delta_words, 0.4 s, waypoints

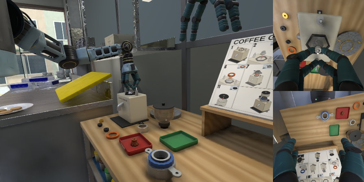R 175 -65 400, 0 100 0, -36 0 93, 112, tips 19 -66 131, 19 66 131, -19 66 131, -19 -66 131. L -32 135 850, 10 98 -14, 83 0 56, 13, tips 18 14 131, 19 -16 132, -19 -7 128, -19 7 129. Base. Camera 324, -1 18 98, 100 6 0

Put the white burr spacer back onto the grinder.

R right 0 L right 0 open 20t500512500i500487500m500485502r500515502 B500500500
